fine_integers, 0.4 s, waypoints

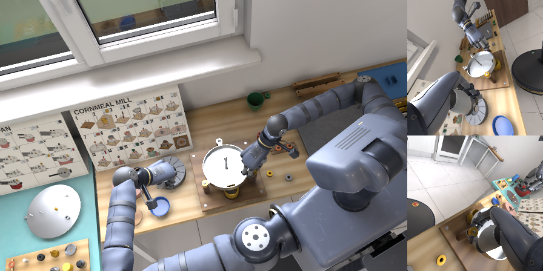R 348 41 121, 0 -1 -100, -16 99 -1, 15, tips 16 33 123, 24 63 125, 6 63 124, -10 41 57, -21 41 52. L 416 340 212, 0 0 -100, -18 98 0, 0, tips 13 -44 119, 23 -45 124, 3 -46 123, -10 -42 59, -22 -41 54. Base. Camera -46 341 1307, 46 -15 -88, -47 -88 -9
34816,4071,12083,2564,-31301,103,1525,1557,3281,12310,2351,6304,12456,573,6307,12415,-978,4125,5681,-2150,4094,5180,41632,33996,21244,-2778,31292,-4,0,1301,-4446,11920,2268,-4483,12383,278,-4627,12264,-994,-4196,5938,-2158,-4054,5365,0,0,0

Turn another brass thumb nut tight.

34738,4081,12071,-9050,-30125,54,22,2027,6855,10497,2076,4427,11633,518,4475,11500,-1023,4362,5552,-2103,4069,5205,41681,34011,21186,-2773,31298,4,0,1388,-4297,11824,2412,-4707,12466,458,-4734,12357,-992,-4386,5502,-2183,-4240,4986,21,-1,-6
